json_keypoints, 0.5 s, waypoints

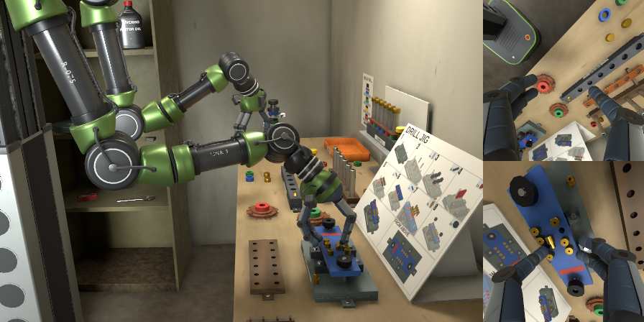R 613 -157 82, 16 -6 -98, -91 37 -18, 44, tips 0 -32 146, 12 31 147, -12 26 146. L 482 298 201, 0 0 -100, 77 64 0, 78, tips 0 48 146, 12 -47 147, -12 -47 147. Base. Camera 411 -1038 531, 2 96 -29, 100 -3 -4
{"right": {"points": [593.7, -149.4, 200.4, 642.5, -168.5, 87.9, 584.3, -145.1, 76.7], "thumb": [0.0, -32.2, 145.5], "index": [11.5, 31.1, 146.6], "middle": [-11.5, 26.1, 145.6]}, "left": {"points": [481.0, 297.9, 320.6, 519.2, 329.0, 200.7, 443.8, 266.2, 200.5], "thumb": [0.0, 48.1, 145.7], "index": [11.5, -47.3, 146.6], "middle": [-11.5, -47.1, 146.5]}, "base": [0.0, 0.0, 0.000]}

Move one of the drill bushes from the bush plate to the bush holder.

{"right": {"points": [615.1, -158.2, 203.9, 647.1, -171.0, 84.1, 584.9, -145.9, 83.6], "thumb": [0.0, -32.0, 145.3], "index": [11.5, 31.2, 147.0], "middle": [-11.5, 31.9, 146.7]}, "left": {"points": [481.4, 297.4, 320.6, 520.0, 328.8, 200.7, 444.0, 265.7, 200.4], "thumb": [0.0, 48.0, 145.8], "middle": [-11.5, -47.5, 146.5]}, "base": [0.1, -0.2, 0.000]}
